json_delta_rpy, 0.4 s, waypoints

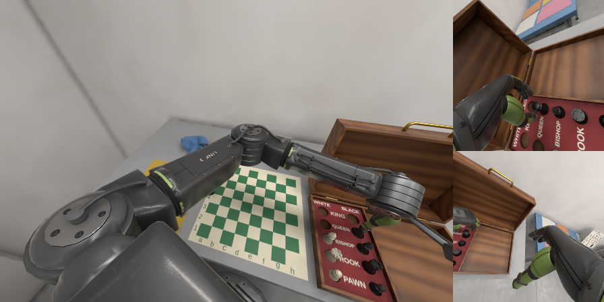R 412 -396 350, 0 0 -100, 100 0 0, 96, tips 15 -12 123, 21 106 124, 4 106 125, -13 107 122, -28 104 102. L 479 -181 93, 3 -1 -100, -84 54 -3, 34, tips 15 -22 124, 23 -71 126, 6 -71 125, -10 -40 66, -22 -39 59. Base. Head 37 43. Camera 88 47 538, 58 44 -68, 60 -80 0

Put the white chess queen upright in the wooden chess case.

{"right": {"position": {"x": -0.1, "y": -0.3, "z": -0.3}}, "left": {"position": {"x": -9.3, "y": 43.4, "z": 50.1}, "rotation": {"roll": 0.3, "pitch": 0.9, "yaw": 0.0}, "thumb": {"thumb_x": -0.1, "thumb_y": -0.6, "thumb_z": 0.0}, "index": {"index_x": 0.0, "index_y": -0.1, "index_z": 0.0}, "middle": {"middle_x": -0.1, "middle_y": -0.7, "middle_z": -0.1}, "ring": {"ring_x": 0.0, "ring_y": -0.1, "ring_z": 0.0}, "little": {"little_x": 0.4, "little_y": -0.2, "little_z": -0.3}}, "base": {"forward": 0.0, "left": -0.1, "turn_left": 0.0}}
